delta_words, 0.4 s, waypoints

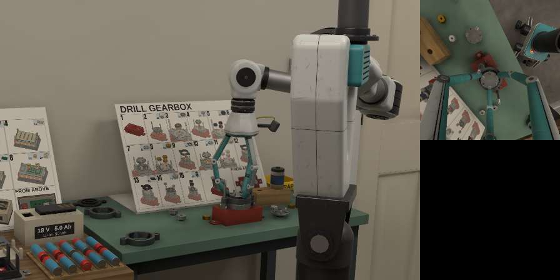R 87 425 1654, -1 100 0, -49 -1 -87, 45, tips 0 -29 199, 24 13 199, -26 14 199. Base. Camera 500, 1 18 98, 100 -4 0

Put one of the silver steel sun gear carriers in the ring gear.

R right 1 up 16 tipaway 0 open 7t500498500i505503500m498502500 B500500500
